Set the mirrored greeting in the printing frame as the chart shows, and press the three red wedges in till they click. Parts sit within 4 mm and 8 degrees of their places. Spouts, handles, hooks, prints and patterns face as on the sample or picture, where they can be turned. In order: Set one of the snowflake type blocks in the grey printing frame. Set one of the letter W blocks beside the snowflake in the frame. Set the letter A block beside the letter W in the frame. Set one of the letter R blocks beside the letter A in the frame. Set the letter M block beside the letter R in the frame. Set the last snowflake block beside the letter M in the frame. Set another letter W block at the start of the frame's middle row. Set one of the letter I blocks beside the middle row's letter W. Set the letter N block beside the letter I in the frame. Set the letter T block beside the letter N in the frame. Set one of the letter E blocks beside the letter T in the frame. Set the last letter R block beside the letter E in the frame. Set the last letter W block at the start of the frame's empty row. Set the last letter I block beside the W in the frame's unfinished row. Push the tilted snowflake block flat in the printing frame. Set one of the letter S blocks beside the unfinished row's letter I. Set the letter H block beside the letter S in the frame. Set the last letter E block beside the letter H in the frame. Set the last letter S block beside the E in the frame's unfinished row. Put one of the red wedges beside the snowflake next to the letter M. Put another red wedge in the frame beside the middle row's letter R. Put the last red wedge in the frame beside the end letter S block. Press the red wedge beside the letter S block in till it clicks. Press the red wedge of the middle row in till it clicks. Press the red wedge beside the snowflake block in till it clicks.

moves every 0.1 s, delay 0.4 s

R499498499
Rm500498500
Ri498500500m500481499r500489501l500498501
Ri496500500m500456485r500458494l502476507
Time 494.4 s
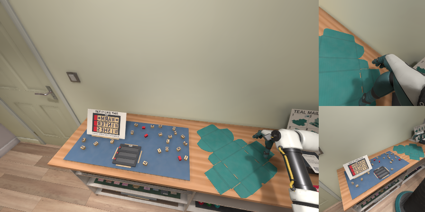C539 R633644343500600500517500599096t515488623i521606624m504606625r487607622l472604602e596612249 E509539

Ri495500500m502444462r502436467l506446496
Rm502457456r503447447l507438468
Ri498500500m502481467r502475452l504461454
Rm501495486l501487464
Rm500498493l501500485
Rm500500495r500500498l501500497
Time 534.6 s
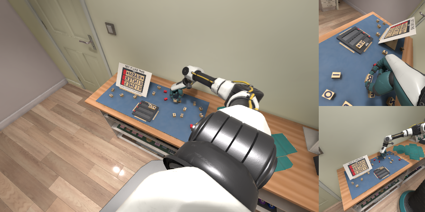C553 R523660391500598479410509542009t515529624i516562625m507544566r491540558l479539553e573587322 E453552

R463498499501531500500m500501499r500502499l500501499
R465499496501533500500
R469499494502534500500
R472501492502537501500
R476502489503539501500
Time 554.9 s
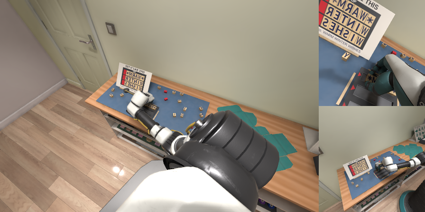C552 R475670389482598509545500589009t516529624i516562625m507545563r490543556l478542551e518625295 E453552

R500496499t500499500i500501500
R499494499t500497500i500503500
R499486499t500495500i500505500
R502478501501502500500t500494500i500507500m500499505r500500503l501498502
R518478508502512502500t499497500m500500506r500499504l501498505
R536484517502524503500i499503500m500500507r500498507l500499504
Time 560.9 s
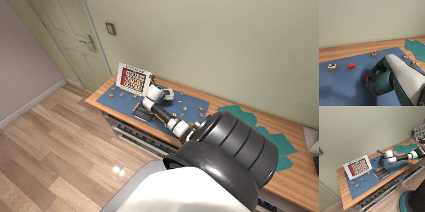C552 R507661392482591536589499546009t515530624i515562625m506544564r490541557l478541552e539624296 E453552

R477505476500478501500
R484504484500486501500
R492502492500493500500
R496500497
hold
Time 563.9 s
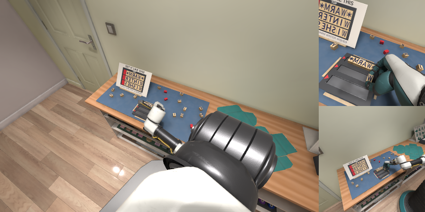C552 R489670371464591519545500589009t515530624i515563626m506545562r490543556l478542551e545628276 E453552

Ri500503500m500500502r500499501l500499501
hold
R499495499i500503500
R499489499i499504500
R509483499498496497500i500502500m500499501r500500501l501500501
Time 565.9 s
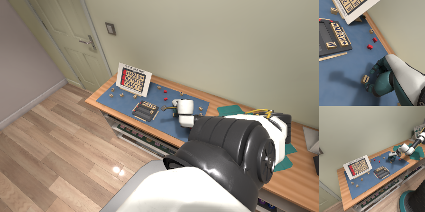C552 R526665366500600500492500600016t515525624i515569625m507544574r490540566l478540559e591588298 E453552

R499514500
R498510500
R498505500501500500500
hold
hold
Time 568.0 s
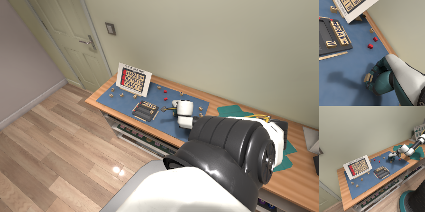C552 R525665366500600500494500600009t515530624i515562625m507544570r490540562l479540556e589593295 E453552

R449500508500519499500t502518495m500500497r500501497l500501498
R445500508500521499500
R446502508500520500500m500500497l500501498
R451504507500517500500
R463505505500513500500m500501498r499501499
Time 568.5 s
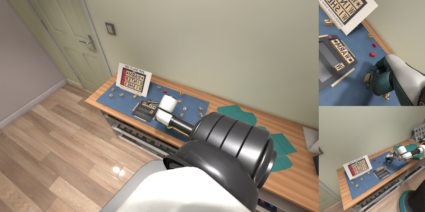C552 R506661370500600501519500598008t515530624i516562625m507544566r490540559l479541553e556622287 E453552

R476503503500509500500
R489501501
R496499500t503518494r500502499l500500499
hold
hold
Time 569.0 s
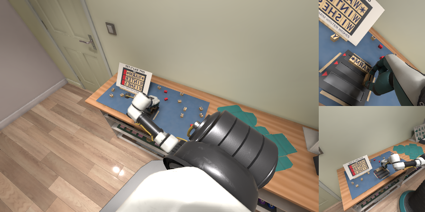C552 R485663373500600500544500590009t515530624i516562625m507545563r490541556l478542552e522628287 E453552

hold
hold
hold
R501499499
hold
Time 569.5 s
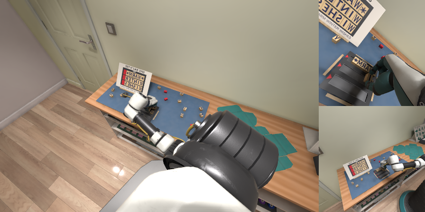C552 R484664373500600500545500589009t516530624i516562625m507545563r490543556l478542551e520628287 E453552

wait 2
R500505498500501500500
R500511498
R500512498
R500507499
R500505498
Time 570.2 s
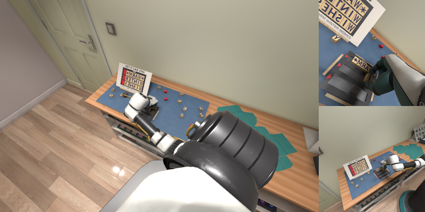C552 R484664373500600500546500589009t516530624i516562625m507545563r490543556l478542551e520628287 E453552

R500504498
R501503498
R503502498
R502501498
hold
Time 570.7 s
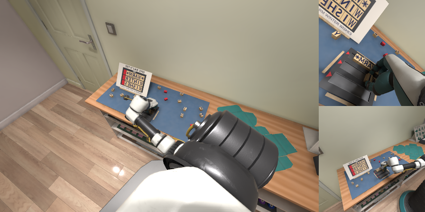C552 R485669373500600500546500589009t516530624i516563625m507545563r490543556l478542551e521628286 E453552

hold
R500498498t502509498i501491498
R500497498t500499500i500499500
Rt500498500i500502500
R499498499t499496500i500504500
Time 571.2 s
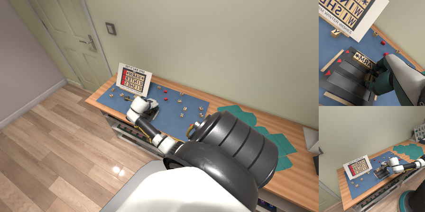C552 R485670373500600500546500589009t516530624i516563625m507545563r490543556l478542551e521628286 E453552

Rt500497500
Ri500502500
hold
Ri500502500
hold
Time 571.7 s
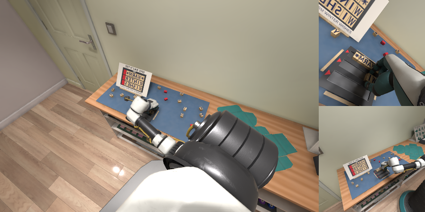C552 R485670372500600500546500589014t516527624i516566626m507545563r490543556l478542551e521628285 E453552

R500495499
R500489499i500502500
R507482504500496500500m500500501
R518478513500488500500m500499505r500498504l501499504
R533482523500479500500t499500500i499500500m500498507r500499504l500499503
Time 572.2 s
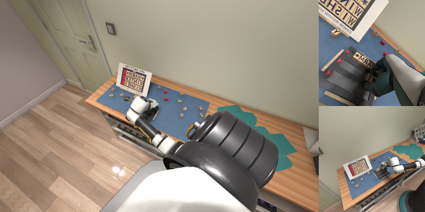C552 R485669372500600500546500589016t516526624i516567626m507545563r490543556l478542551e521628285 E453552

R546489532501472500500m500498508r500498507l501498506
R553495536501468500500m499500506l500499503
R553497537500466500500m499500504r500500504
R551498536500466500500r500500502l500500502
R549498534500468500500m500500502r500500502
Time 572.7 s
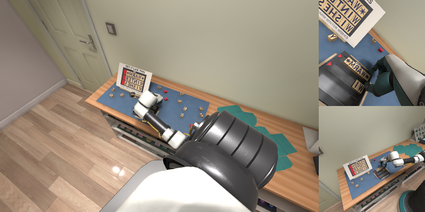C552 R495662379500600500528500596015t516526624i516568625m507544568r490542559l478541554e533627290 E453552

R546497532500470500500
R541497529500474500500r500500502l501500502
R533498524500480501500r500499501
R528499519500484501500
R522499516500486500500
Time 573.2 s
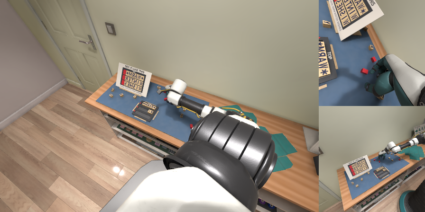C552 R522662398501600500467501594015t515526624i515568626m506543574r490541565l478540558e576597311 E453552

R519501513501487500500
R517502512501488500500
R516503510500489500500
R514502509500491499500
R512502507500492500500
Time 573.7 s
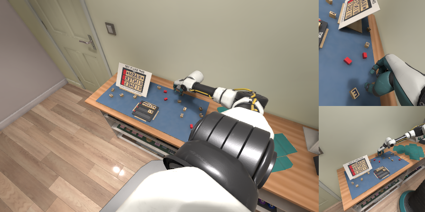C553 R535662407500600500443500582015t515526624i515568626m506543574r490540566l479539559e579586317 E453552

R509501506500493500500
R506500504500495500500
R503500501500497499500
R501499499
hold
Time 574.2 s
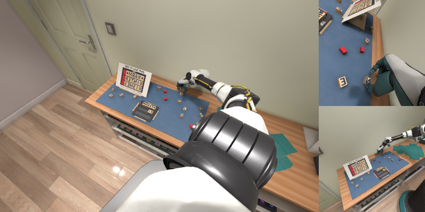C553 R543664412500600500430500572015t515526624i515568626m506543574r490540566l479539559e574587321 E453552

hold
hold
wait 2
R499497498
hold
R499497498
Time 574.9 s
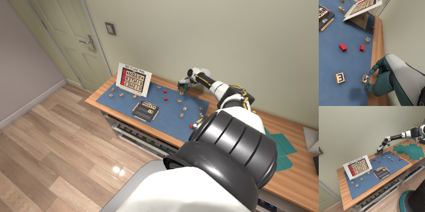C553 R544665414500600500428500569015t515526624i515568626m506543574r490540566l479539559e570588323 E453552

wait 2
R499505498500499500500t500498500i500502500
R499511499
R499513498t500498500
R499509498
R499504498
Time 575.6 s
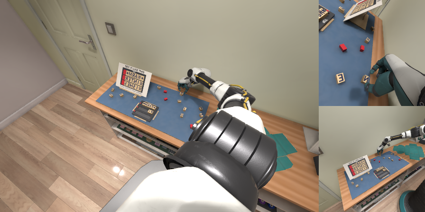C553 R544665413501600500428500569015t515526624i515568626m506543574r490540566l479539559e571588323 E453552

hold
hold
hold
Rt500506500i499495500
R499499499
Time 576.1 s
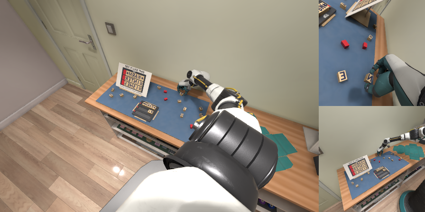C553 R544670413500600500427500568018t515524624i515570626m506543574r490540566l479539559e566592324 E453552

Ri500494500
Rt500505500i501494500
R500497498t500504500i501494500
Rt500503499i500496499
R500495498t501509497i501490496m500500498r500500498l500500498
R499492498t501516495i502484494m500500497r500500497
R499487498t502517494i503484494l501500497
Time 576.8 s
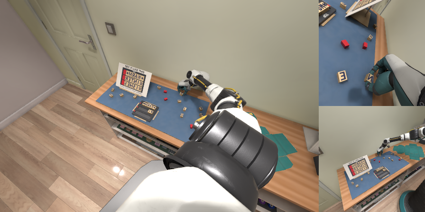C553 R544671414500600500427500568010t515529625i515565626m506543574r490540566l479539559e566592324 E453552

R499483498t502517495m500500497r500500497
R496480497500502499500i503484495m500500497r500500497l501501498
R492480494500505497500m500500497l500500498
R488484491500508496500m500500497r500500497l500500498
R484489489500509496500
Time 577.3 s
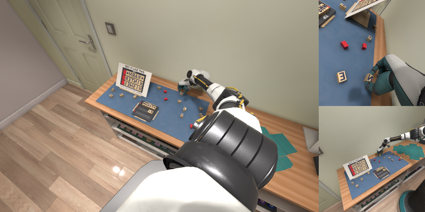C553 R544668413500600500427500569008t515530624i515563625m506543572r490540563l479540557e568591323 E453552

R481493487500511496500m500500497r500501497l500501498
R479496486500514496500
R476498483500517496500m500500497l500501498
R472498480500519496500
R469497473499524496500m500501498r499501499l500501498
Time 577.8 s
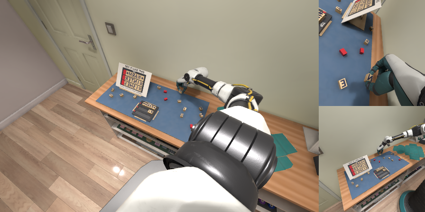C553 R539661411506600500435504576008t515530624i516563625m506544567r490540559l479540554e576586320 E453552

R467497466499529496500
R468498456500534498500
R471498448501538500500m500501499r500501499
R478499442502539502500
R485499440503537504500
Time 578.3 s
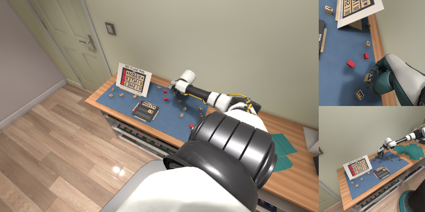C553 R526660400512599495464509593008t515530624i516563625m506544564r490541557l478541551e573598312 E453552

R492498445505532504500
R496498453505526503500
R498498465505518503500
R499499475504512502500
R499499488503506501500
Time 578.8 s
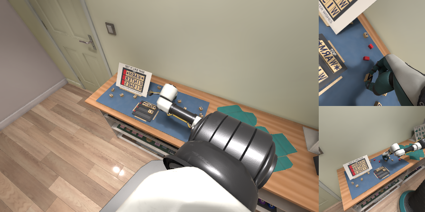C552 R515660377506600493519506598009t515530624i516563625m506545563r490542556l478542551e564615298 E453552

hold
Rt503517495r500501500
hold
hold
R499499499
